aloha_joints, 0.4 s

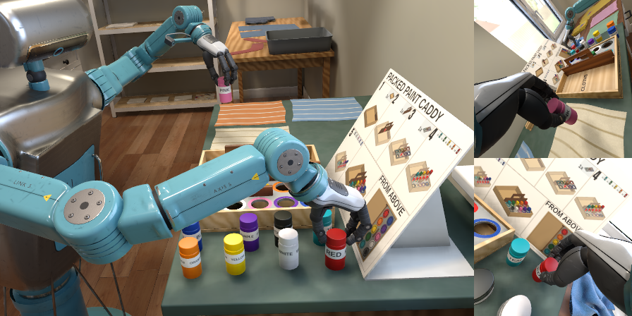R joints 99 20 -63 54 66 -66 17, 757 -138 66, -4 14 -99, 96 27 0, 29, tips 15 23 124, 21 67 126, 4 67 126. L joints 135 97 -84 118 111 -73 -12, 456 382 211, 20 -8 -98, -79 58 -20, 29, tips 15 -23 124, 22 -67 125, 4 -68 125. Torso joints 137. Base. Camera 719 -767 518, -19 89 -42, 98 17 -7
[2.356, 1.686, -1.462, 2.052, 1.935, -1.266, -0.205, 0.31, 0.015, -0.023, 0.124, 0.022, -0.067, 0.125, 0.004, -0.068, 0.125, 1.719, 0.348, -1.101, 0.945, 1.160, -1.153, 0.297, 0.31, 0.015, 0.023, 0.124, 0.021, 0.067, 0.126, 0.004, 0.067, 0.126, 0.137, 0.000, 0.000, 0.000]

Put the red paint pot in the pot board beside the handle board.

[2.356, 1.686, -1.462, 2.052, 1.936, -1.267, -0.205, 0.15, 0.016, -0.040, 0.120, 0.021, -0.057, 0.122, 0.004, -0.062, 0.123, 1.730, 0.346, -1.097, 0.944, 1.162, -1.164, 0.297, 0.15, 0.016, 0.033, 0.122, 0.020, 0.060, 0.124, 0.004, 0.063, 0.124, 0.137, 0.000, 0.000, 0.000]
